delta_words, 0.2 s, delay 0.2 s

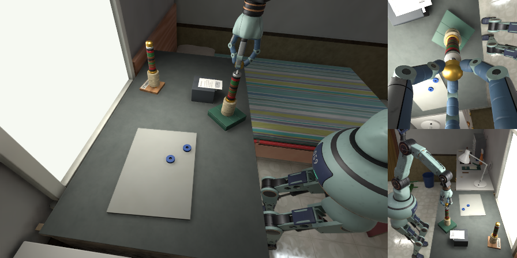R 177 303 600, 0 100 0, 62 0 -79, 25, tips 0 -20 146, 18 11 147, -18 11 147. Base. Camera 573, 4 74 67, 100 -5 0

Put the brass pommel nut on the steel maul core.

R right 1 down 9 tipaway 0 close 15t500513495i482491491m518490491 B500500500
